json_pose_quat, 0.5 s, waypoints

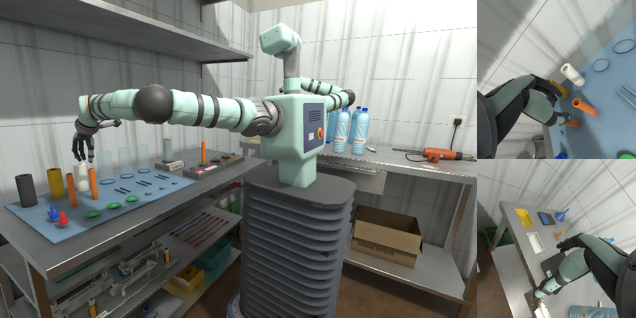R 269 -505 314, 0 0 -100, 50 -87 1, 81, tips 13 -10 103, 18 89 104, 3 90 105. L 537 549 170, 0 -1 -100, -98 -20 0, 34, tips 13 -16 105, 21 -62 105, 5 -63 106. Base. Camera -337 857 393, 56 -78 -26, -81 -59 3
{"right": {"position": [0.269, -0.505, 0.314], "rotation": [0.003, 0.966, 0.259, 0.002], "gripper": 0.081, "thumb": [0.013, -0.010, 0.103], "index": [0.018, 0.089, 0.104], "middle": [0.003, 0.090, 0.105]}, "left": {"position": [0.537, 0.549, 0.170], "rotation": [0.002, 0.776, -0.631, 0.002], "gripper": 0.034, "thumb": [0.013, -0.016, 0.105], "index": [0.021, -0.062, 0.105], "middle": [0.005, -0.063, 0.106]}, "base": [0.000, 0.000, 0.000]}

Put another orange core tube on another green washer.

{"right": {"position": [0.270, -0.504, 0.314]}, "left": {"position": [0.542, 0.604, 0.152], "rotation": [-0.001, 0.791, -0.612, 0.003]}}
